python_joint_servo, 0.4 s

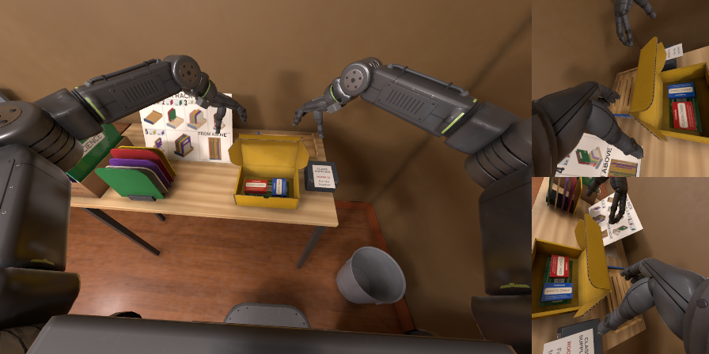R joints 95 36 -89 81 96 -58 -5, 619 -107 273, 0 -1 -100, 66 75 0, 81, tips 13 -11 103, 18 89 104, 4 90 106, -11 90 102, -24 88 86. L joints 98 39 -94 76 106 -56 -17, 627 139 272, 0 0 -100, -62 78 0, 81, tips 13 11 103, 18 -89 104, 3 -90 105, -10 -90 102, -24 -89 85. Torso joints 722. Base. Head 3 50. Camera 132 4 607, 64 3 -77, 5 -100 0
right.servo_j([1.662, 0.636, -1.551, 1.408, 1.677, -1.013, -0.088])
right.gripper.move(0.081)
right.move_thumb(0.013, -0.011, 0.103)
right.move_index(0.018, 0.089, 0.104)
right.move_middle(0.004, 0.090, 0.106)
right.move_ring(-0.011, 0.090, 0.102)
right.move_little(-0.024, 0.088, 0.086)
left.servo_j([1.710, 0.673, -1.640, 1.335, 1.848, -0.985, -0.290])
left.gripper.move(0.081)
left.move_thumb(0.013, 0.011, 0.103)
left.move_index(0.018, -0.089, 0.104)
left.move_middle(0.003, -0.090, 0.105)
left.move_ring(-0.010, -0.090, 0.102)
left.move_little(-0.024, -0.089, 0.085)
torso.move(0.722)
base.move(0.000, 0.000, 0.000)
head.move(0.048, 0.868)

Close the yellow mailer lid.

right.servo_j([1.627, 0.624, -1.560, 1.394, 1.657, -0.979, -0.093])
right.gripper.move(0.069)
right.move_thumb(0.013, 0.000, 0.104)
right.move_index(0.018, 0.078, 0.105)
right.move_middle(0.004, 0.079, 0.106)
right.move_ring(-0.011, 0.079, 0.102)
right.move_little(-0.024, 0.080, 0.090)
left.servo_j([1.672, 0.665, -1.646, 1.325, 1.832, -0.951, -0.301])
left.gripper.move(0.071)
left.move_thumb(0.013, 0.001, 0.105)
left.move_index(0.018, -0.078, 0.105)
left.move_middle(0.003, -0.080, 0.106)
left.move_ring(-0.010, -0.078, 0.102)
left.move_little(-0.023, -0.080, 0.090)
base.move(0.000, 0.000, -0.001)
